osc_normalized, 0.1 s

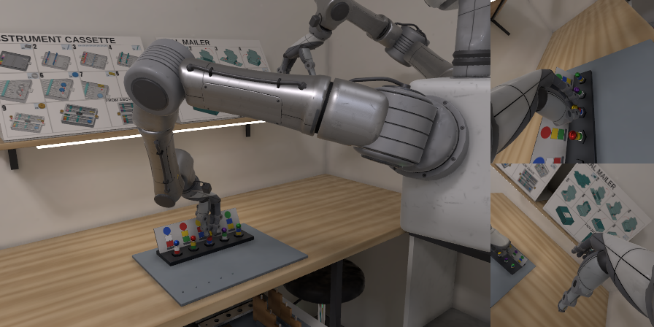R 545 -139 452, 0 0 -100, 100 0 0, 104, tips 9 -10 133, 25 112 135, 7 113 135, -11 113 131. L 639 141 62, 0 1 -100, -26 97 1, 7, tips 17 -40 134, 25 -63 135, 7 -63 135, -11 -46 60. Base. Camera -158 824 497, 67 -70 -23, -73 -69 -2

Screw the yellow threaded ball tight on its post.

[0.000, 0.000, 0.000, 0.000, 0.000, 0.000, -1.00, 0.000, 0.000, 0.000, 0.000, 0.000, 0.000, 0.000, 0.000, 0.000, 0.000, 0.000, 0.000, 0.001, 0.006, 0.000, 0.002, -0.002, -0.313, 1.00, 0.000, 0.000, 0.000, 0.000, 0.000, 0.000, 0.000, 0.000, 0.000, 0.000, 0.000, 0.000, 0.000, 0.000, 0.000]
